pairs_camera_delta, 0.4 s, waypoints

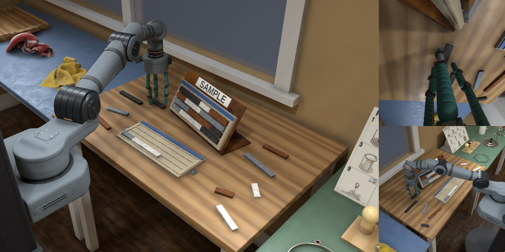R -135 -116 1666, -1 83 56, 21 55 -81, 54. Base. Camera 875, 1 -82 -57

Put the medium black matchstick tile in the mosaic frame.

position x=+0 y=+4 z=+2 rotation rx=+0.1 ry=+0.0 rz=+0.0
